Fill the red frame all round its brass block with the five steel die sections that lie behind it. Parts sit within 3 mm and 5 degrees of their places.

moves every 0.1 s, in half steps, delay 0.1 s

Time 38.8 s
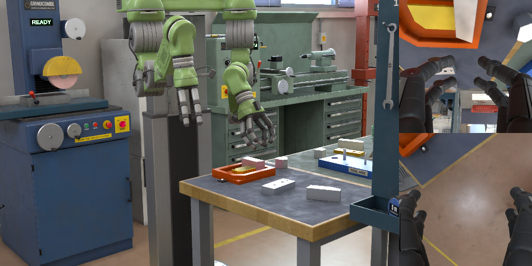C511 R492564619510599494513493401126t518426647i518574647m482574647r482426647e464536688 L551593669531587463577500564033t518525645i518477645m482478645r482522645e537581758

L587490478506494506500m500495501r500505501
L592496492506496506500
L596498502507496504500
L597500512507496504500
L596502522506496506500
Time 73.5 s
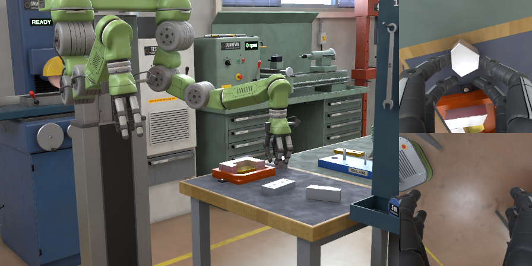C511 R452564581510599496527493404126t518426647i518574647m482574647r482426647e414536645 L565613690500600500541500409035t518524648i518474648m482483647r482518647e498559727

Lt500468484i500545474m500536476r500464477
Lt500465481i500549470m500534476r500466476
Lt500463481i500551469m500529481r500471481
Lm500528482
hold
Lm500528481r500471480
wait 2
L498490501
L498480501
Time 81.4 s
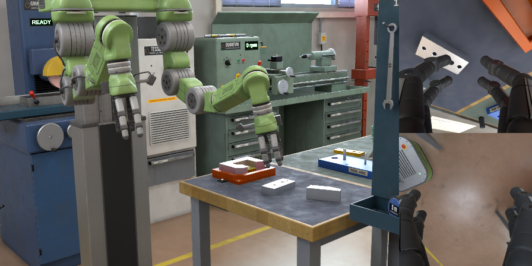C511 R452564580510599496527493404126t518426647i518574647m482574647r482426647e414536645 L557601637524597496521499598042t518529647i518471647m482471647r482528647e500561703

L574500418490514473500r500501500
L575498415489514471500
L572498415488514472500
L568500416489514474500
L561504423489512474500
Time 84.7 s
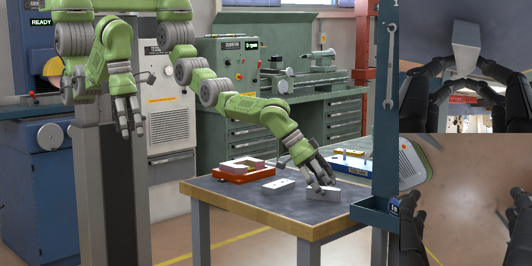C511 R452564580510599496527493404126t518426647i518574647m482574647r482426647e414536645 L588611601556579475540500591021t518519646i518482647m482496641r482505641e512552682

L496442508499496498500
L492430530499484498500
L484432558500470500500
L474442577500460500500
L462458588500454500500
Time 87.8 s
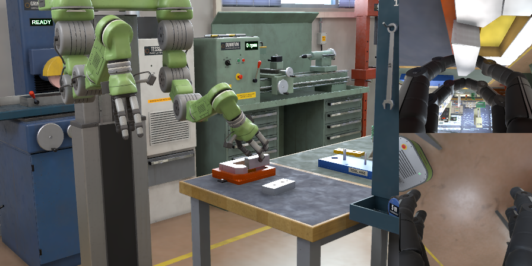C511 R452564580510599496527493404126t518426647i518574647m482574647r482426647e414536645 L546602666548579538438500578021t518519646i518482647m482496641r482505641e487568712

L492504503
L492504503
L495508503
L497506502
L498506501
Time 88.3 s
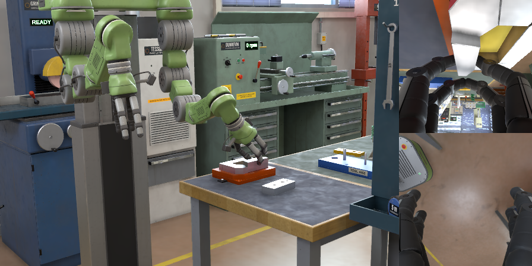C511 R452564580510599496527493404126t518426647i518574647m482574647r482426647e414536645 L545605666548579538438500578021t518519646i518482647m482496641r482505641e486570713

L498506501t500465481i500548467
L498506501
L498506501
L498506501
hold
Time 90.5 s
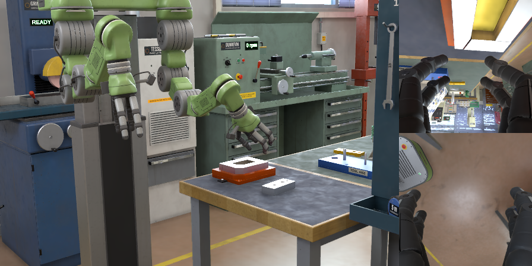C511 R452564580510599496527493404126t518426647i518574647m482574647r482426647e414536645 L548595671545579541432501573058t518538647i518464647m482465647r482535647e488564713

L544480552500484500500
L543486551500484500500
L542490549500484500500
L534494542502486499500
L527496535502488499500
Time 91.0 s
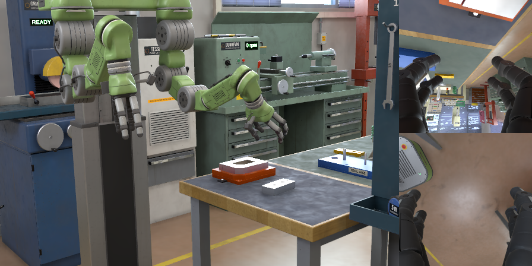C511 R452564580510599496527493404126t518426647i518574647m482574647r482426647e414536645 L559590684538580547421500562075t518546646i518455647m482455647r482545647e492561716

L519498523
L510498515500496500500
hold
L500498503
hold
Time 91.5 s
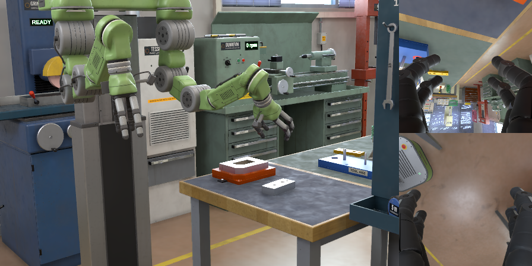C511 R452564580510599496527493404126t518426647i518574647m482574647r482426647e414536645 L564590690535579550418500557075t518546646i518455647m482455647r482545647e495561716

hold
hold
hold
hold
hold
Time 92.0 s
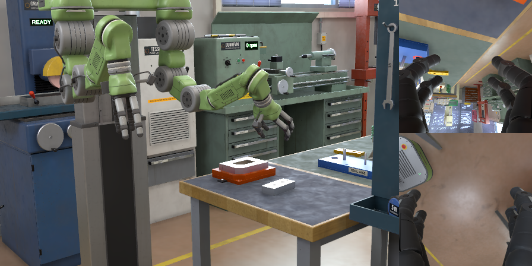C511 R452564580510599496527493404126t518426647i518574647m482574647r482426647e414536645 L564589690535579550418500557075t518546646i518455647m482455647r482545647e495561716

hold
hold
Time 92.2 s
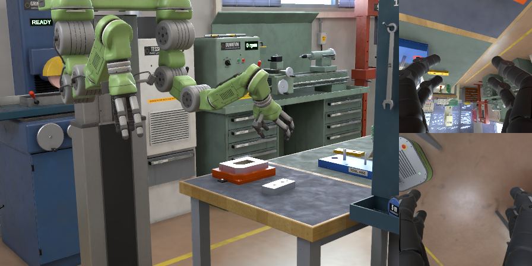C511 R452564580510599496527493404126t518426647i518574647m482574647r482426647e414536645 L564589690535579550418500557075t518546646i518455647m482455647r482545647e495561716

hold
hold
hold
hold
hold
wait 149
done
